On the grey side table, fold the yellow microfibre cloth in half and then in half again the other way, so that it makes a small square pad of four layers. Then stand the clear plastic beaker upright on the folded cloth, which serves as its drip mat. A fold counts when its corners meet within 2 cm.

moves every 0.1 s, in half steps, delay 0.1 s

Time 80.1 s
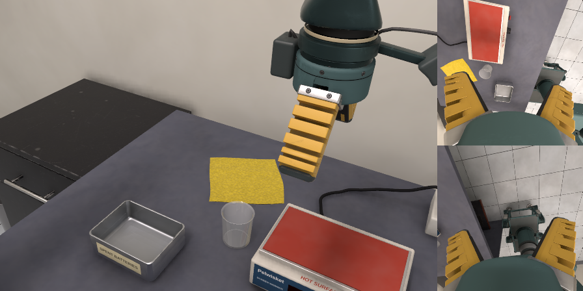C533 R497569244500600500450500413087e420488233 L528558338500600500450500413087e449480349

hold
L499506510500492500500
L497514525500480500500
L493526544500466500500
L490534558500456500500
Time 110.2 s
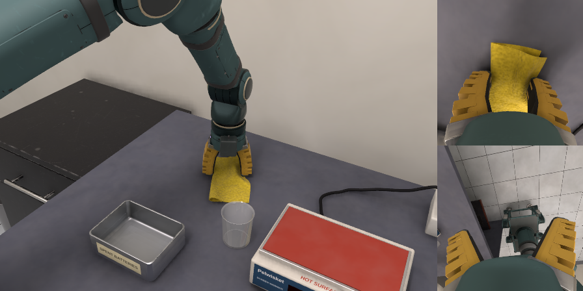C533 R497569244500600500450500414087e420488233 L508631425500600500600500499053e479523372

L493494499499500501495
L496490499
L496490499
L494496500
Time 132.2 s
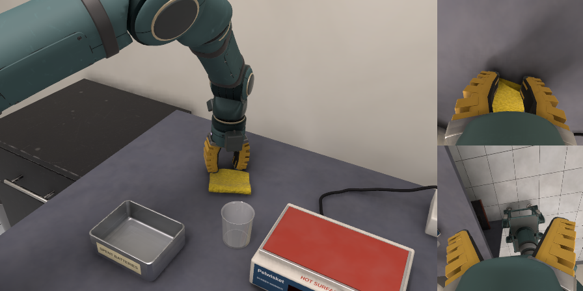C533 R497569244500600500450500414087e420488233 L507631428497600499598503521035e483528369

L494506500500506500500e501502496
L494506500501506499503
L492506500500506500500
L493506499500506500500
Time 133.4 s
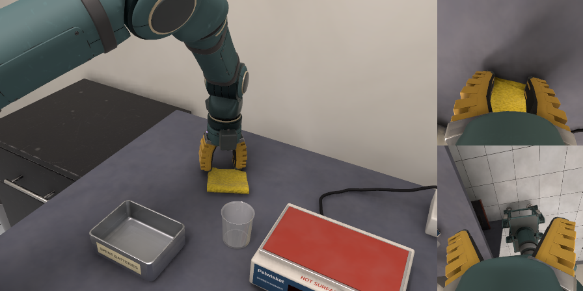C533 R497569245500600500450500414087e420488233 L505629428498600499599502515047e482526369

L500474500
hold
L500500500
hold
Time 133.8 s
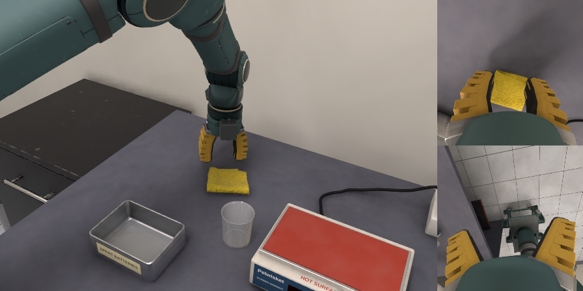C533 R497569244500600500450500414087e420488233 L505624428498600500599502516047e481522368

L500500500500502500500
L503500497500516500500
L503502494499534499500
L506504491497554497500
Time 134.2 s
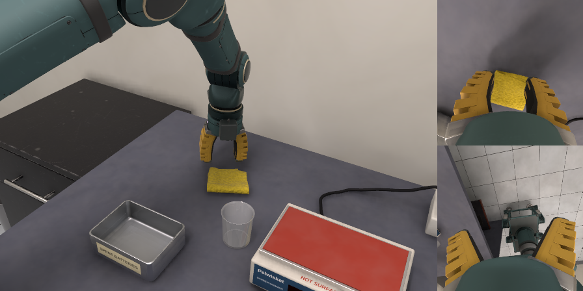C533 R497569244500600500450500414087e420488233 L506624427498600499600502504047e480522368

L506504491497570497497
L507504487497578497500
L507504487497582497500
L507504487496584496500
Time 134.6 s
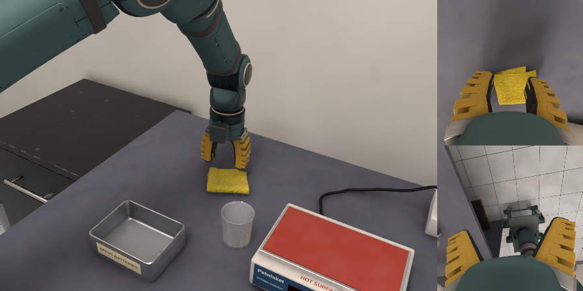C533 R497569244500600500450500414087e420488233 L507625425499600498588500452046e477520371

L507506487496586496497
L508506486496584496500
L508504486499584496500
L507504487499580496500
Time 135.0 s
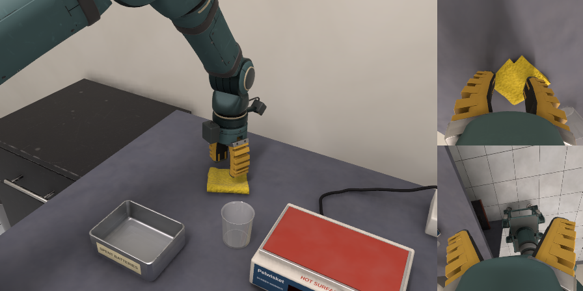C533 R497569244500600500450500414087e420488233 L509626422500600496543496410044e474518375

L506506489497572497500
L503508492497556497500
L504512493499540499500
L501518496500520500500
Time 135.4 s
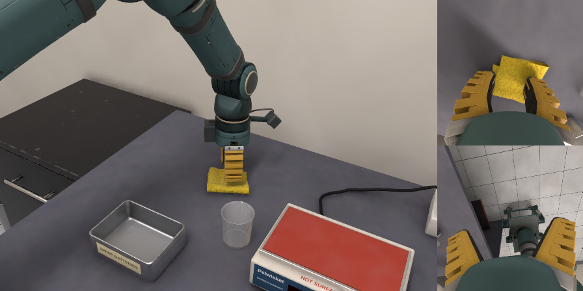C533 R497569244500600500450500414087e420488233 L510628420500600494502494400044e472519377

L501524499
L500520500
L500508500500500500493
L500506497497500500500
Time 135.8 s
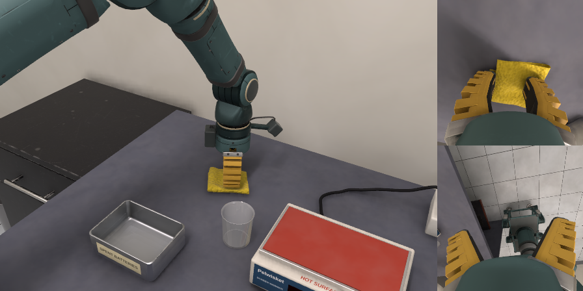C533 R497569244500600500450500414087e420488233 L510631420500600495499495400044e473521378

L500504494497498500490
L500504492497498500500
L500506492
L500506494497500500496
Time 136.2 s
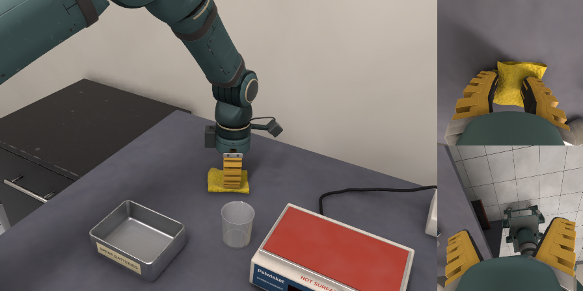C533 R497569244500600500450500414087e420488233 L510631419500600494499494400036e473520378

hold
hold
hold
hold
L497502500484498501500
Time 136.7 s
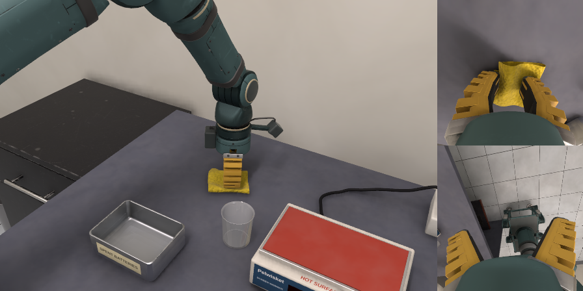C533 R497569244500600500450500414087e420488233 L510631419500600494499494400034e473520378

L499500501473498502507
L499500504467500502500
L500500503469500500516
L499500496480500500500
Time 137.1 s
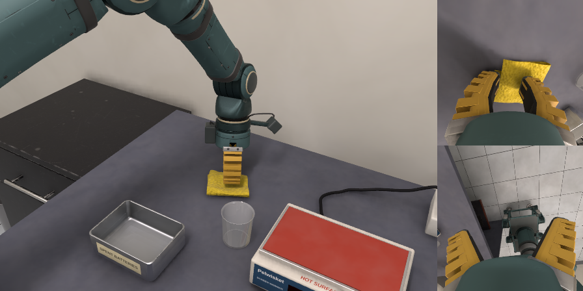C533 R497569244500600500450500414087e419488233 L510630420500597477499477403033e471524382

L499502490492500500519
L499504484e507496490
L499506484499498501500e508496489
L500506483500498503500
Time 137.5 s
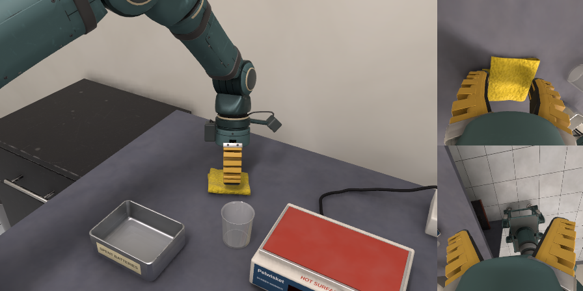C533 R497569244500600500450500414087e420488233 L510629418500596472498472404059e471524383

L500506483
L499506487500500500500
hold
hold
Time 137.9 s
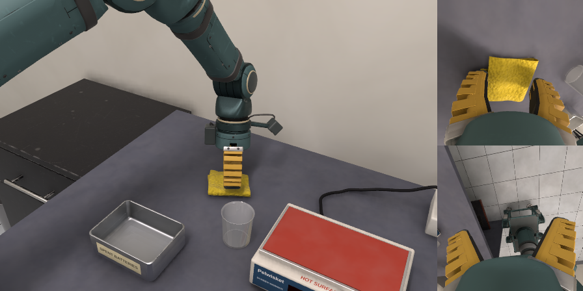C533 R497569244500600500450500414087e420488233 L510629416500597474498474403060e471523382

hold
L500506506496498501476
L500506514493498501462
L499508518
L499510518
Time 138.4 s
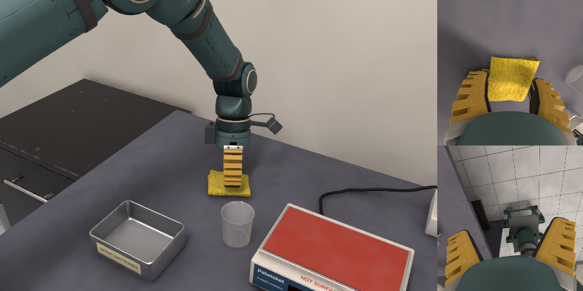C533 R497569244500600500450500414087e420488233 L510629418500596472499472404046e471525383

L500508517
L500508517500500500500
L500508514511500500500
L500510508523500500500
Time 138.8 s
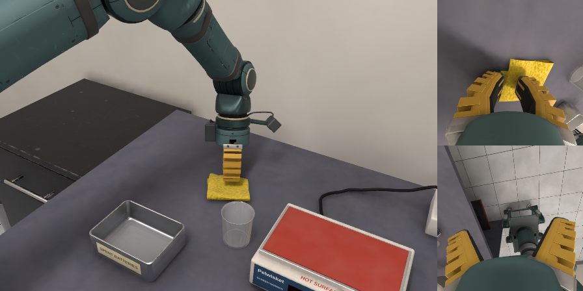C533 R497569244500600500450500414087e420488233 L510630420500596471499471404019e471527384

L500510503528500500500
L500508500525500500500
L500506503517498500495
hold
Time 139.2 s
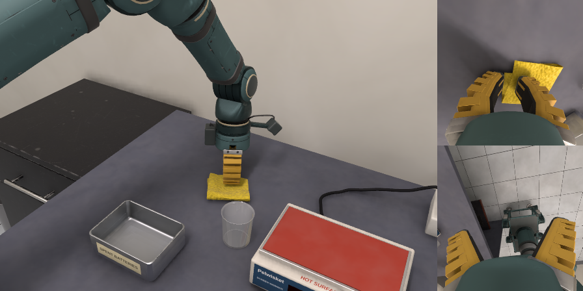C533 R497569244500600500450500414087e420488233 L510631420500599489499489401022e473522379

hold
L500504500
hold
hold
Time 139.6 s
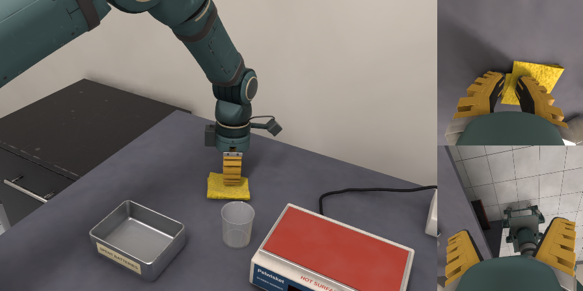C533 R497569244500600500450500414087e420488233 L510631421500600490499490400019e473522379

L500504500500500500492
hold
hold
hold
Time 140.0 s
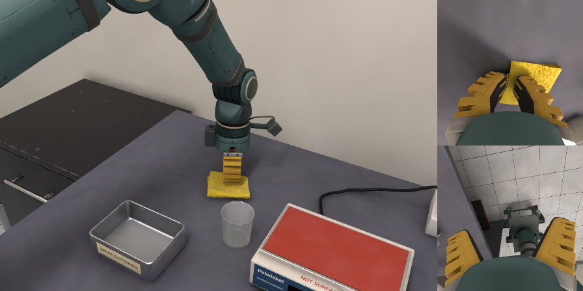C533 R497569244500600500450500414087e420488233 L510631421500600490499490400013e473522379

L500504500500500500493
L499506499500500500493
hold
hold
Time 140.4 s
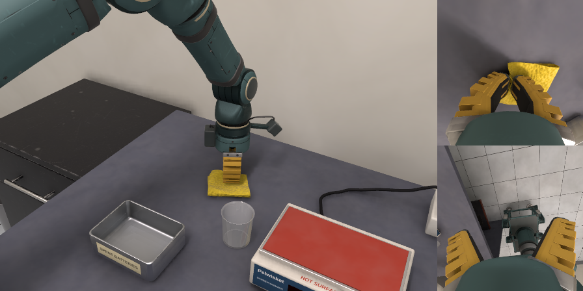C533 R497569244500600500450500414087e420488233 L510631421500600490498490400006e473522379

hold
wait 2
L500496500
L500486497
L500474492503498500500
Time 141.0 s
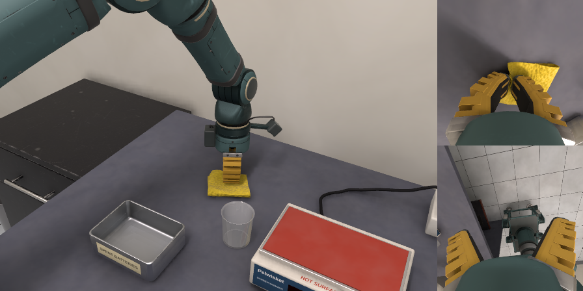C533 R497569244500600500450500414087e420488233 L510631421500600490499490400006e473521379

L500466486506498500500
L500460480508500500500
L500460475510500501500
L498462473510500501500
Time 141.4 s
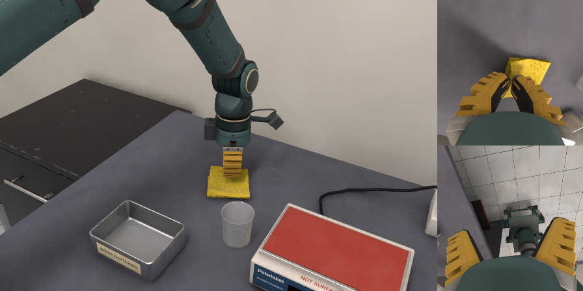C533 R497569244500600500450500414087e420488233 L510624417500600495499495400006e472513374

L500466477508500500494
L501480487506500500500
hold
hold
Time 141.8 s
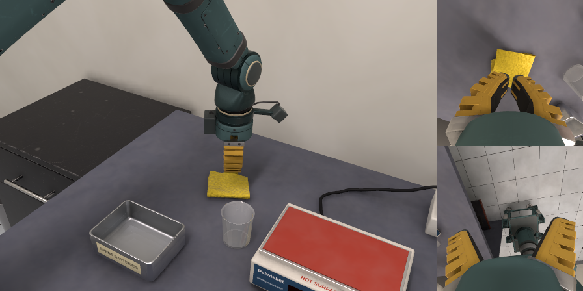C533 R497569244500600500450500414087e420488233 L510618413500600500499500400004e471508370

hold
hold
hold
hold
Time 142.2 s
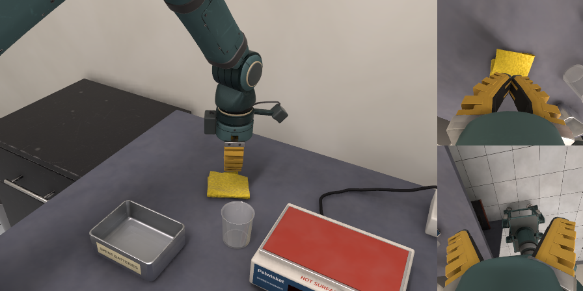C533 R497569244500600500450500414087e420488233 L510618413500600500499500400000e471508370

hold
L500506508500500500514
L500514517500500500531
L502520524
L503522525500500500540
L502520524500500500540
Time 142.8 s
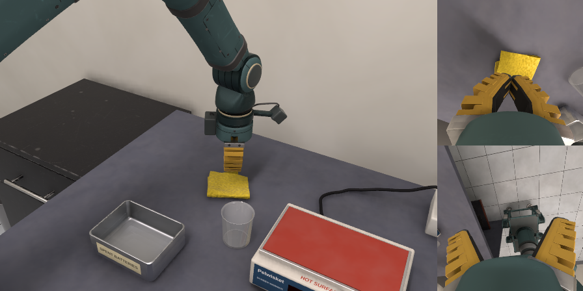C533 R497569244500600500450500414087e420488233 L510621417500600500499500400007e472513372

L503516520500500500526
L500510511
hold
L500500500
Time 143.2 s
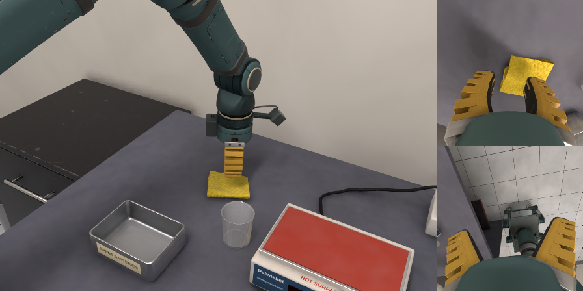C533 R497569245500600500450500414087e420488233 L510624420499600500499500400045e473515374

hold
L500502500499500499485
L500504494496500499500
L499504490493500499500
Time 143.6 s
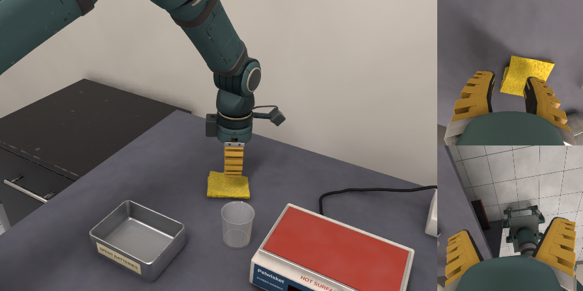C533 R497569244500600500450500414087e420488233 L510624420500600499499499400045e473516375

L499506487492500500500
L499510490490500501500
L500518494493500501500
L499526499
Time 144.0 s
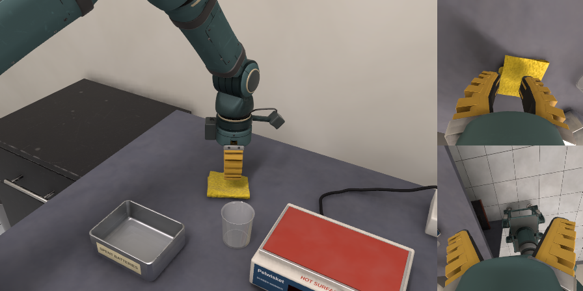C533 R497569244500600500450500414087e420488233 L510626418500600493499493400032e473517376

L500528503499500499500
L501524504
L500514503
hold
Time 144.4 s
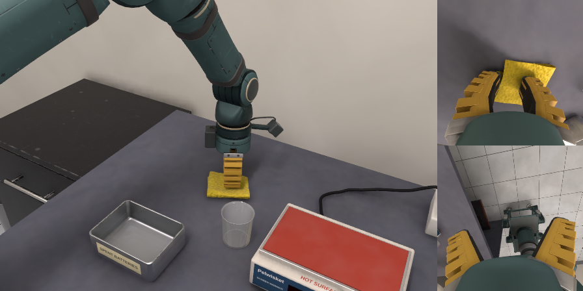C533 R497569244500600500450500414087e420488233 L510631418500600492499492400032e473521378

L500504500499500501493
hold
hold
L499504499500500500504
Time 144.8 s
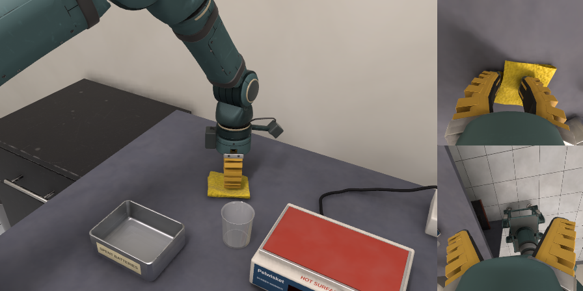C533 R497569244500600500450500414087e420488233 L510631419500600492499492400031e473521378

hold
hold
hold
L500504500500500500504
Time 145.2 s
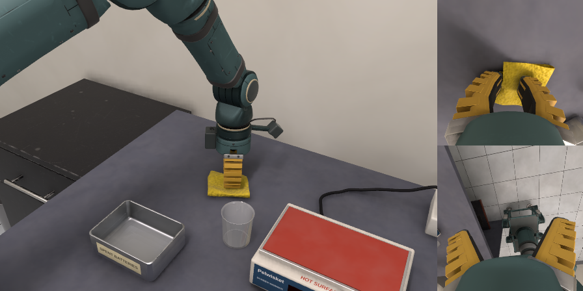C533 R497569244500600500450500414087e420488233 L510631419500600492499492400027e473521378

hold
hold
hold
L500504500500500500492
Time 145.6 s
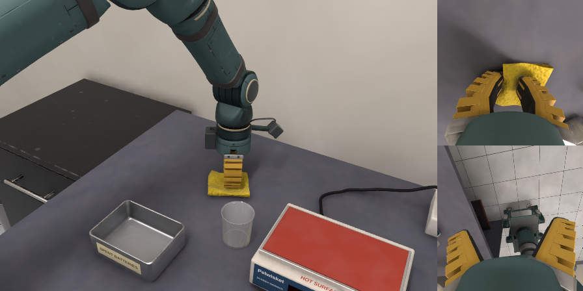C533 R497569244500600500450500414087e420488233 L510631418500600492499492400023e473521378

hold
hold
L499502501501500501494
hold
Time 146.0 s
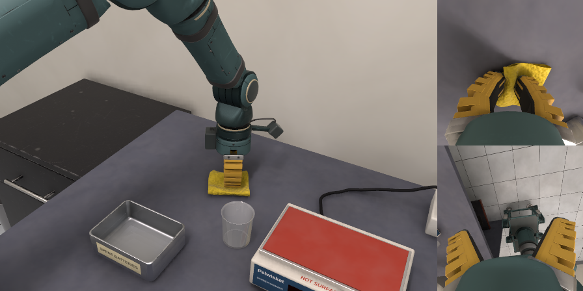C533 R497569244500600500450500414087e420488233 L510631418500600492499492400014e473521378

L499504501500500500493
L499504501500500500493
L499504501
hold
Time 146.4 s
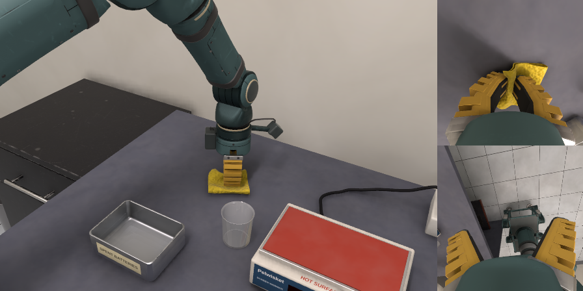C533 R497569244500600500450500414087e420488233 L510631418500600492499492400009e473521378

L500504500
hold
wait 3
L499496501
L500486500
